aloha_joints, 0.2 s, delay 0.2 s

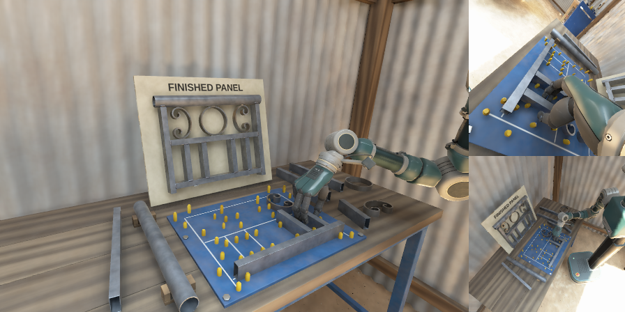R joints -6 23 -7 118 44 -77 -36, 396 -119 37, 0 0 -100, 59 81 0, 29, tips 15 25 125, 23 69 126, 7 69 125, -10 41 61, -22 40 55. Torso joints 749. Base. Camera 354 538 400, 37 -88 -30, -92 -39 3
[-0.106, 0.397, -0.122, 2.065, 0.774, -1.350, -0.623, 0.31, 0.015, 0.025, 0.125, 0.023, 0.069, 0.126, 0.007, 0.069, 0.125, -0.010, 0.041, 0.061, -0.022, 0.040, 0.055, 0.749, 0.000, 0.000, 0.000]

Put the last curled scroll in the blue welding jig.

[-0.102, 0.402, -0.118, 2.078, 0.779, -1.363, -0.613, 0.31, 0.016, 0.024, 0.125, 0.023, 0.070, 0.125, 0.007, 0.070, 0.125, -0.010, 0.041, 0.063, -0.022, 0.040, 0.058, 0.749, 0.000, 0.000, 0.000]
